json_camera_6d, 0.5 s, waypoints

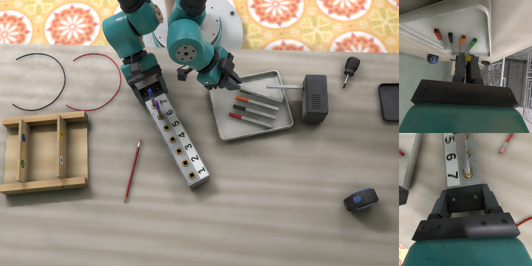R -128 -106 1225, 39 86 31, -89 45 -13, 60. L 89 -130 1181, 65 44 61, 31 -90 32, 7. Camera 1140, -3 -33 -94
{"right": {"position": [-0.128, -0.106, 1.225], "rotation": [0.249, 0.227, -0.942, -0.885, 0.448, -0.126], "gripper": 0.060}, "left": {"position": [0.089, -0.130, 1.181], "rotation": [-0.691, 0.017, 0.723, 0.309, -0.897, 0.316], "gripper": 0.007}}

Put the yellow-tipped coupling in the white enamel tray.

{"right": {"position": [-0.128, -0.105, 1.226], "rotation": [0.250, 0.229, -0.941, -0.887, 0.444, -0.128], "gripper": 0.050}, "left": {"position": [0.090, -0.128, 1.192], "rotation": [-0.688, 0.014, 0.726, 0.309, -0.899, 0.310], "gripper": 0.000}}
